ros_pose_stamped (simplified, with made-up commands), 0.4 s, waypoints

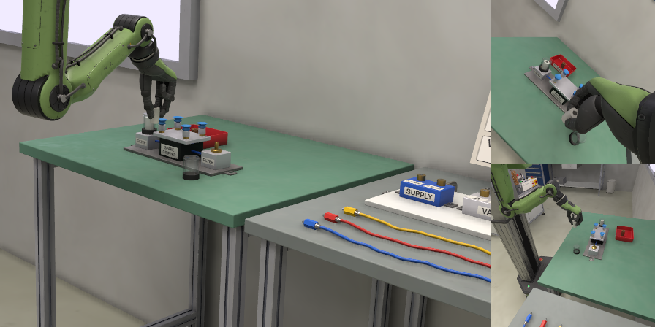R 405 -148 988, 0 0 -100, 100 2 0, 13, tips 16 32 124, 24 62 125, 6 59 126, -10 42 56. Base. Camera -1081 -1308 1354, 83 50 -25, 53 -85 4
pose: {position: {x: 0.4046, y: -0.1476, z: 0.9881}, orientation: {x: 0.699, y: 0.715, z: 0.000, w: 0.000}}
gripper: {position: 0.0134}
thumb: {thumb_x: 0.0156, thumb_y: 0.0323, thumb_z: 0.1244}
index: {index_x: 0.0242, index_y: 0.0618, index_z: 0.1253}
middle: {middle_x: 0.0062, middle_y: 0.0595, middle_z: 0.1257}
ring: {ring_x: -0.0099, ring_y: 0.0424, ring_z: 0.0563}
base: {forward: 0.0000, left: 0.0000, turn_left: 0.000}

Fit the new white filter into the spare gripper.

pose: {position: {x: 0.4041, y: -0.1484, z: 0.9882}, orientation: {x: 0.699, y: 0.715, z: 0.001, w: 0.000}}
gripper: {position: 0.0006}
thumb: {thumb_x: 0.0163, thumb_y: 0.0450, thumb_z: 0.1208}
index: {index_x: 0.0230, index_y: 0.0563, index_z: 0.1236}
middle: {middle_x: 0.0057, middle_y: 0.0539, middle_z: 0.1234}
ring: {ring_x: -0.0099, ring_y: 0.0416, ring_z: 0.0568}
base: {forward: -0.0001, left: 0.0000, turn_left: -0.136}
